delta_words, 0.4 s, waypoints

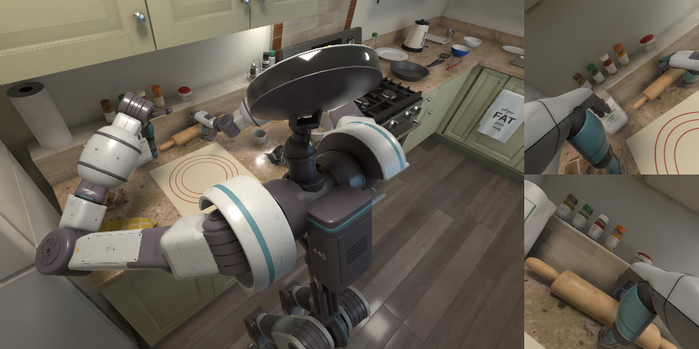R -291 837 1147, -41 83 37, -62 -55 56, 69, tips 21 13 153, 30 103 155, 6 103 154. L -418 695 848, 0 100 0, 60 0 -80, 119, tips 21 13 152, 30 -130 154, 6 -130 154. Base. Camera 1796, 3 71 71, 100 -4 0

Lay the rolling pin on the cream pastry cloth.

R left 1 down 2 tipaway 0 close 3t500504500i500498500m500497500 L right 0
